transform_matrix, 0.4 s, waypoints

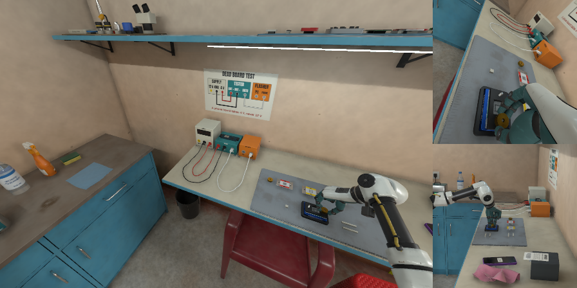R 503 -430 50, -1 -1 -100, 70 72 -1, 18, tips 14 31 124, 24 64 125, 6 65 125, -10 41 61, -21 40 55. Base. Camera 85 -2 653, 82 4 -57, 4 -100 0
matrix: -0.715 0.699 -0.006 0.503 0.699 0.715 -0.008 -0.430 -0.002 -0.010 -1.000 0.050; gripper: 0.018; thumb: 0.014 0.031 0.124; index: 0.024 0.064 0.125; middle: 0.006 0.065 0.125; ring: -0.010 0.041 0.061; little: -0.021 0.040 0.055
base: 0.000 0.000 0.000

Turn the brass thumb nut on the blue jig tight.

matrix: -0.048 0.999 0.000 0.503 0.999 0.048 -0.001 -0.428 -0.001 0.000 -1.000 0.050; gripper: 0.003; thumb: 0.016 0.042 0.121; index: 0.023 0.058 0.123; middle: 0.006 0.058 0.123; ring: -0.010 0.041 0.057; little: -0.021 0.040 0.052
